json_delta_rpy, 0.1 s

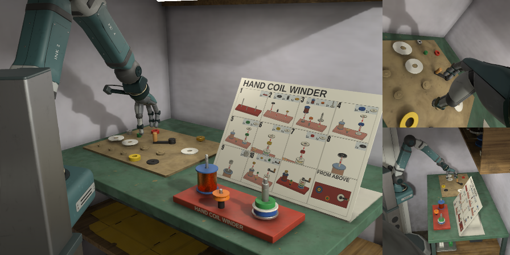R 558 -135 93, 1 -1 -100, 96 -28 1, 69, tips 15 5 125, 24 89 126, 7 89 126. Base. Camera -767 -462 495, 95 13 -29, 13 -99 -4

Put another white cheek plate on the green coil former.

{"arm": {"position": {"x": 14.3, "y": 18.5, "z": -4.1}, "rotation": {"roll": -0.1, "pitch": -0.3, "yaw": 2.2}}}
